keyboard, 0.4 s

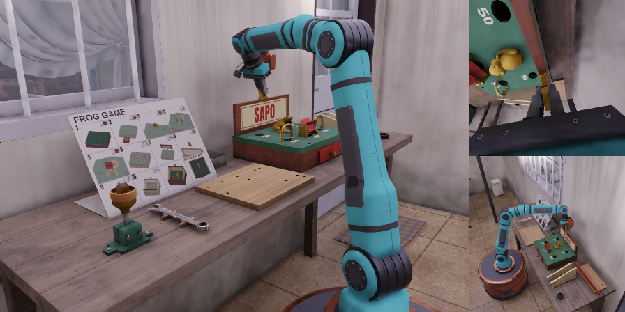R 113 198 1640, 31 88 35, -74 0 68, 12. Base. Camera 1224, -1 28 96, 100 3 0

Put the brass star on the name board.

> f1 w1 z16
